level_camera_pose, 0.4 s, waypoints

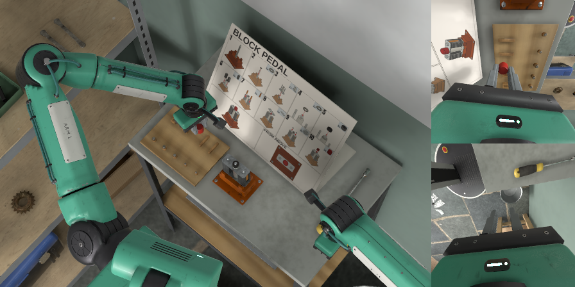R 162 1654 454, -1 100 0, 65 1 76, 29. L -168 1785 830, 1 100 1, -78 1 -63, 22. Base. Camera 1857, -6 91 40, 100 7 0
R541913364499600500565501576029 L458946458501600501422501437022 B500500500

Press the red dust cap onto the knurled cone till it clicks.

R541913363 L477921433500600500421500438000
